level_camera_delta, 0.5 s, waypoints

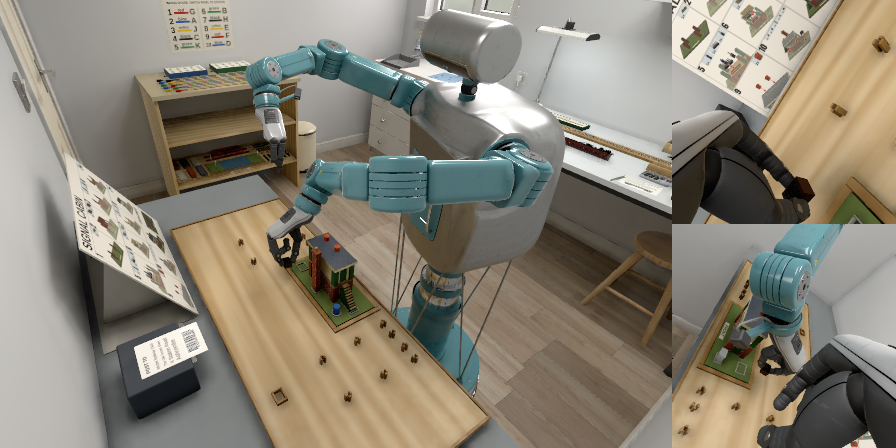R -131 446 865, 0 100 0, 23 0 -97, 9, tips 15 29 124, 15 64 126, 7 43 74. L -96 608 677, 8 98 -19, 90 1 43, 5, tips 15 -32 124, 16 -59 126, 7 -45 63. Base. Camera 680, 2 59 81, 100 -4 0

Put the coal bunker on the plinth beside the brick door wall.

R500500500500500500499t500500500i500499500m500500500 L535520529500485499495t501486496i502513495m500500500
